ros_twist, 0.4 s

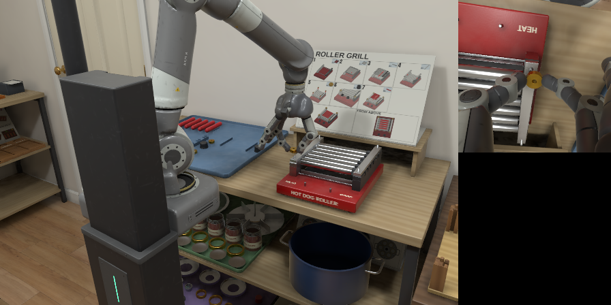R 444 -157 138, 0 1 -100, -14 99 1, 19, tips 0 -23 175, 30 98 175, 0 20 177, -30 102 174. Base. Camera -592 -725 620, 72 58 -39, 61 -79 -5

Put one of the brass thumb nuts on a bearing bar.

twist: {linear: {x: -0.006, y: -0.009, z: -0.001}, angular: {x: 0.00, y: 0.00, z: 0.00}}
gripper: {position: 0.005}
thumb: {thumb_x: 0.000, thumb_y: 0.000, thumb_z: 0.000}
index: {index_x: 0.000, index_y: 0.000, index_z: 0.000}
middle: {middle_x: 0.000, middle_y: 0.000, middle_z: 0.000}
ring: {ring_x: 0.000, ring_y: 0.000, ring_z: 0.000}
cmd_vel: {linear: {x: 0.000, y: 0.000}, angular: {z: 0.000}}
